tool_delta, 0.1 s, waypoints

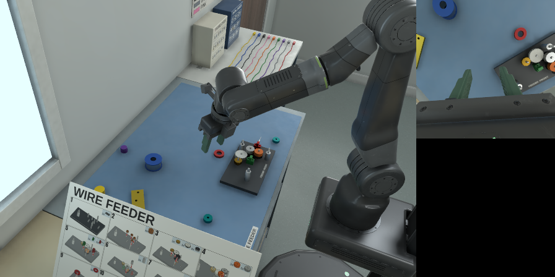R 61 673 779, -13 98 16, 76 0 65, 48. Base. Camera 1688, 4 64 77, 100 -7 0

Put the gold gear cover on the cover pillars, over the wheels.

R507467504499496509500 B500500499
